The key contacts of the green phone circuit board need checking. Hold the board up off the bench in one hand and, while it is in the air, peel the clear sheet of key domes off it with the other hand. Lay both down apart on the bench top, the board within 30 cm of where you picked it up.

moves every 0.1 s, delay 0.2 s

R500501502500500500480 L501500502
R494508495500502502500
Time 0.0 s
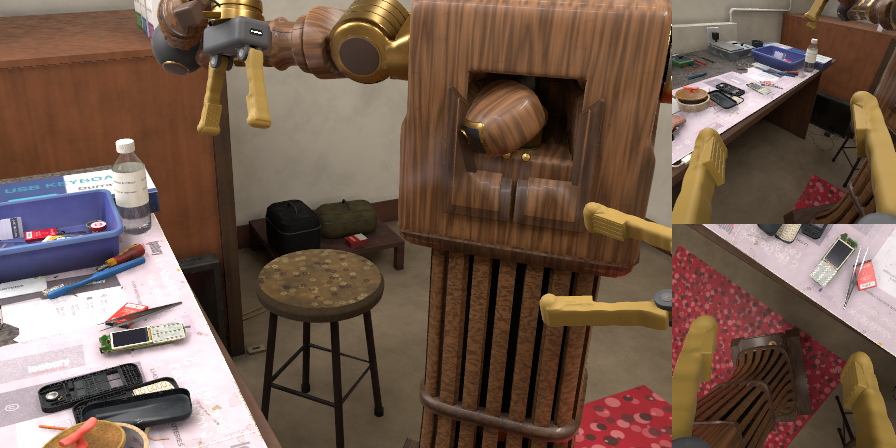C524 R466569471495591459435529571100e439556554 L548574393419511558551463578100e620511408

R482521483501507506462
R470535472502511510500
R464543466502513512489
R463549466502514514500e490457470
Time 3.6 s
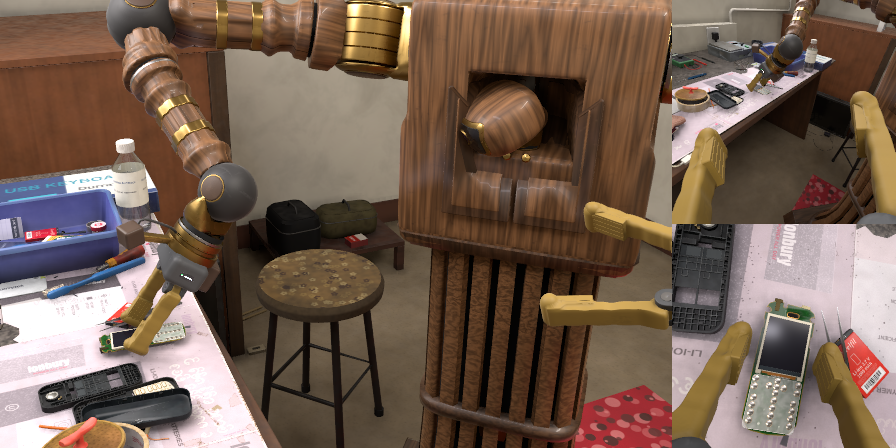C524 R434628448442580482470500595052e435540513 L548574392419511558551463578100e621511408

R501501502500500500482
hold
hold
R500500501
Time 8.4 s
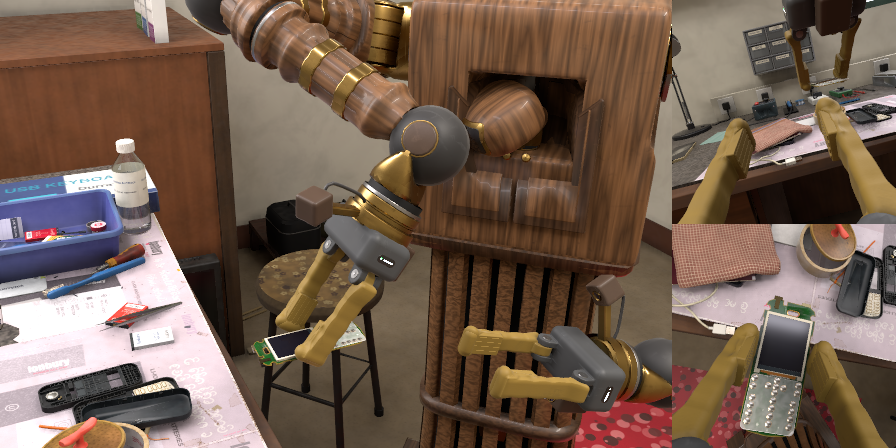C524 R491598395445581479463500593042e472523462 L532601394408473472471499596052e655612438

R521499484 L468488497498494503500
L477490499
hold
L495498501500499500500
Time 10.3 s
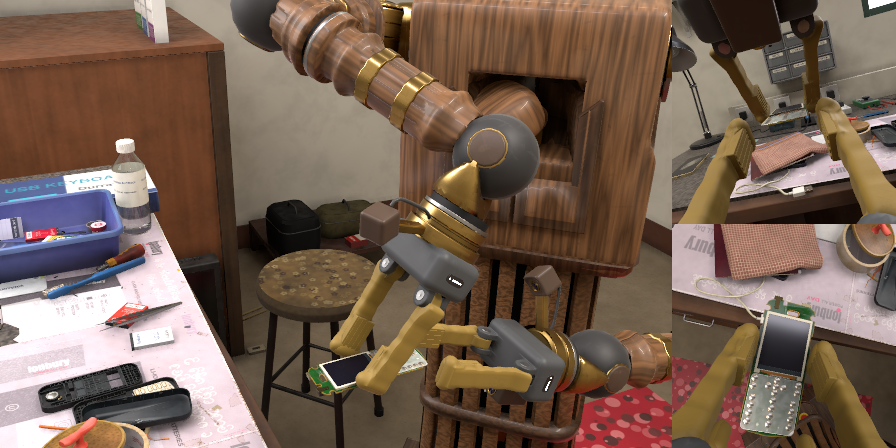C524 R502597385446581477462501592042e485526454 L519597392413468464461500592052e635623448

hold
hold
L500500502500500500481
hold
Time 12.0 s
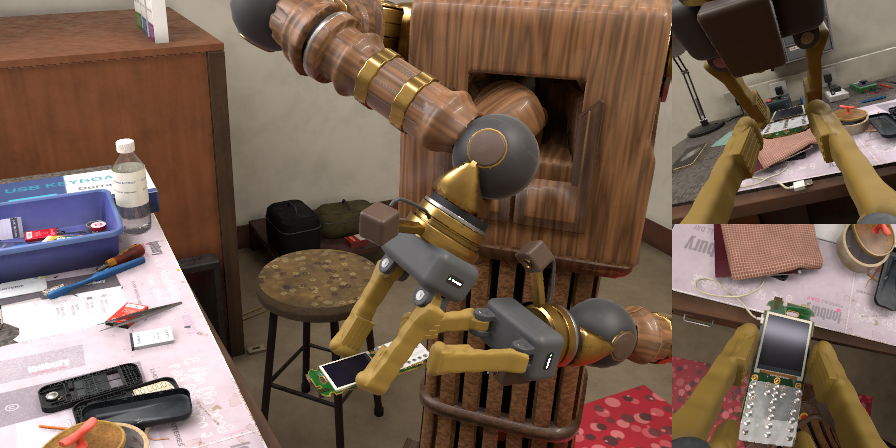C524 R502597385446581477462501592042e485526453 L517595391410480462461501592039e635622445

L525499512496500509500
L526501513495500511500
L524502513495500511500
L517502510496500509500
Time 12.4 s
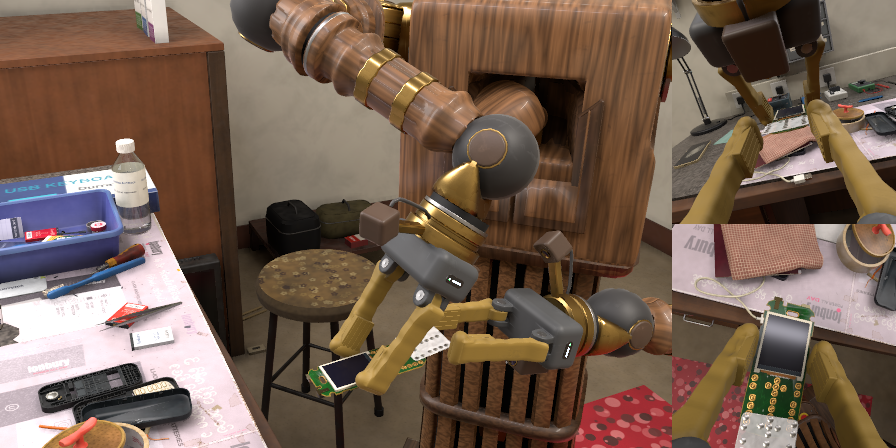C524 R502597385446581477462501592042e485526453 L522593394410481462461501592039e640623448

L510501506
hold
hold
hold
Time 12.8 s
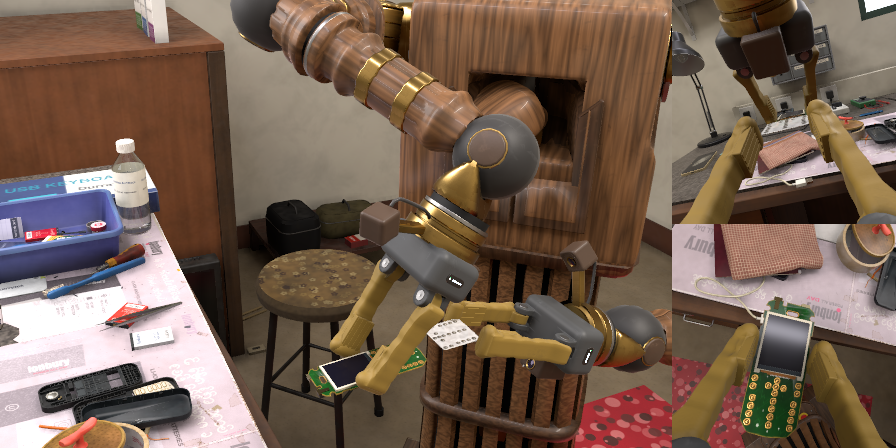C524 R502597385446581477462501592042e485526453 L529594397413468463461501592039e646623452

hold
R481502512500500501500
R462503522e470501513
R445504532499500502500e455500522
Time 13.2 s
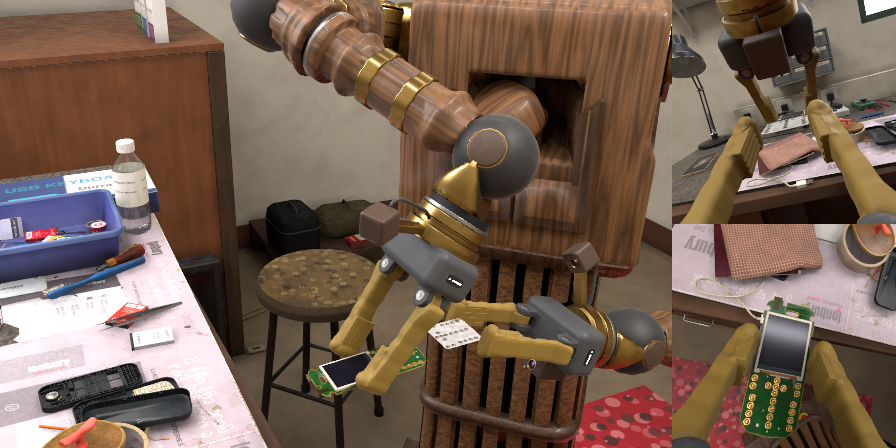C524 R502597385446581477462501592042e485526454 L530594397413468463461501592039e646623452

R439505536e452502526
R438506536500501502500e453503529
R438507536500501502500e456504531 L500501501
R437508536500501503500e459506532 L497501500
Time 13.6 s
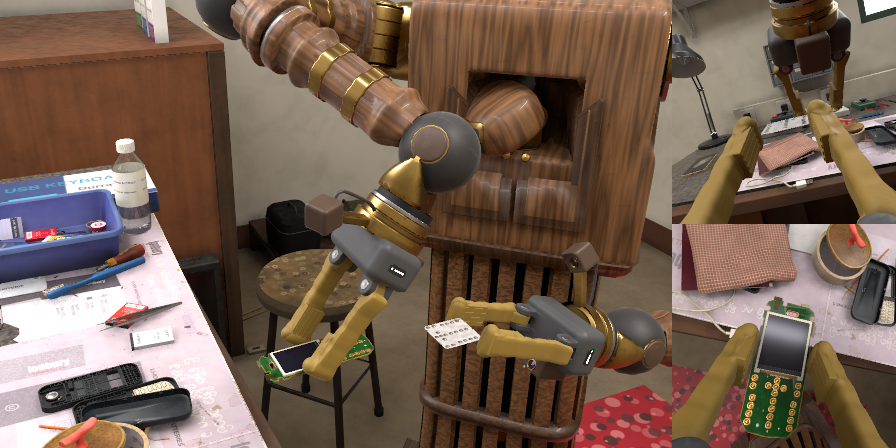C524 R488598393445580476461501592042e473524461 L530594397413468463461501592039e646623452

R437509536499500503500e461508534 L494501499
R438510536499500503500e463511535 L492500498
R438512536e465512537 L491500498500500499500
R439514536499501503500e468513537 L491500498
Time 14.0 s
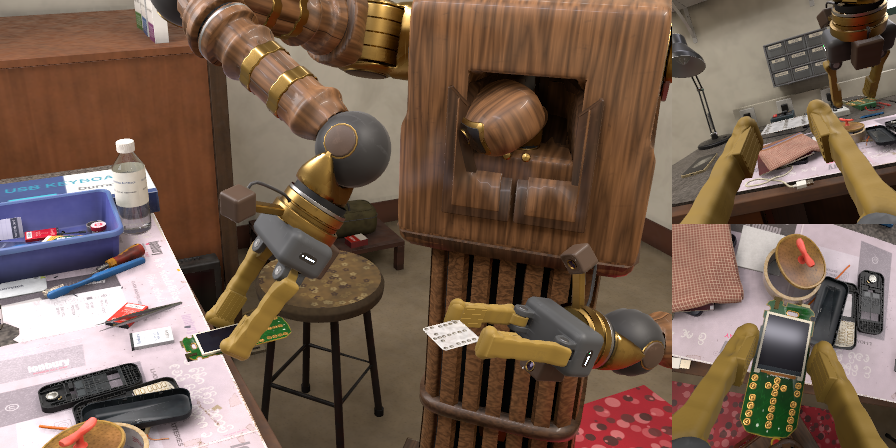C524 R469600404443578476462501592042e458523473 L529594396413468463461501592039e645623452

R439515535e472515536 L491500498
R439517535499501503500e474517536 L491500498
R439517535499500503500e477518536 L491501498
R439518536499500503500e479519537 L491501498
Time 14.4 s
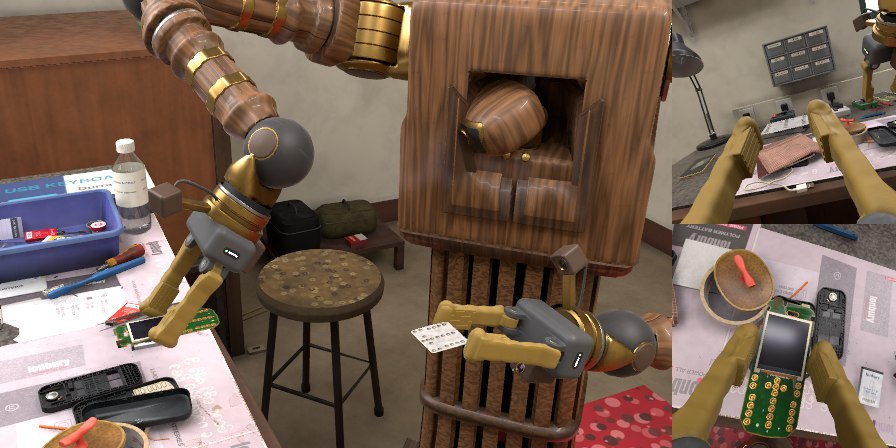C524 R451603414441577475462501592042e447526488 L526594395413468463461501592039e642623451

R439518536499500503500e482518537 L491501497
R439518536499500503500e485519535 L490500497
R439518535499500503500e488519532 L491500498501500499500
R443521533499501503500e491519525 L494500499
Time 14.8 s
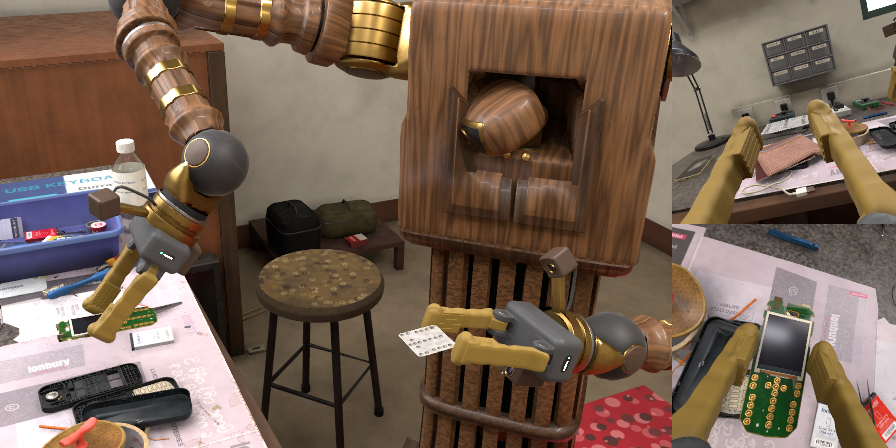C524 R430609426438575474462501593042e439530503 L523594394413468463461501592039e639623449

R449525531
R458531526 L499500501
R468534520500500502500
R481530513
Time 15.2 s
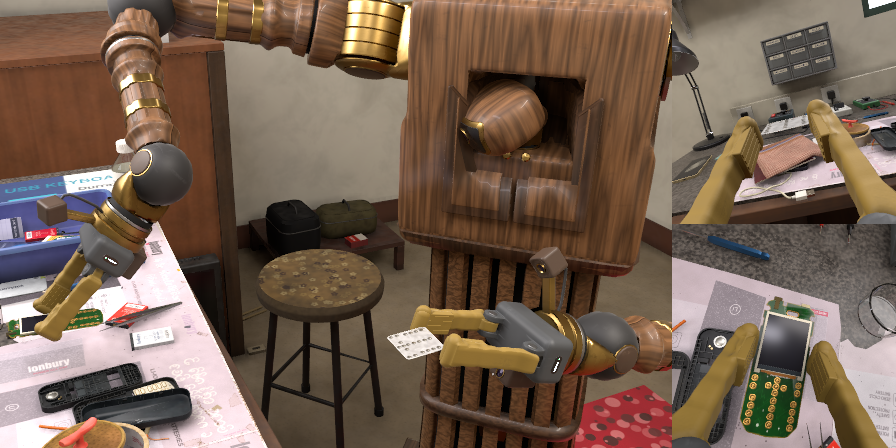C524 R413615435437573474462501593042e435536517 L521594393412469463461501592039e637623448

R491524508
R498516504
R500511503500500500510
hold
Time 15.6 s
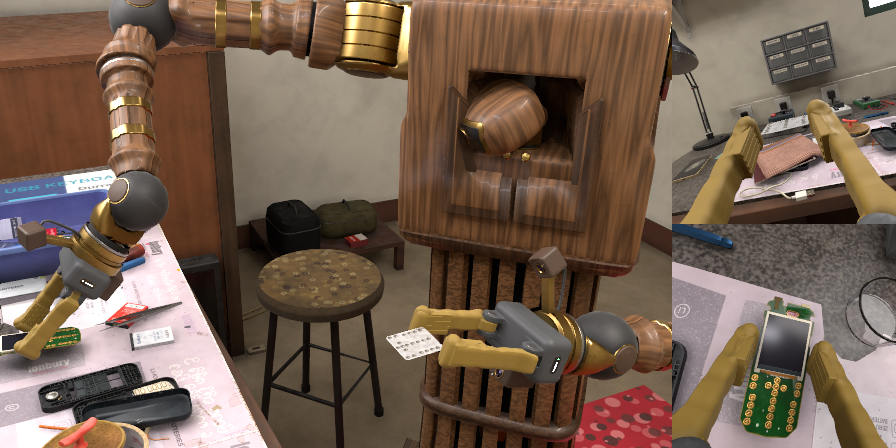C524 R403626440435572474462500593042e434540518 L520594393412470463461501592039e637623448

hold
hold
hold
hold
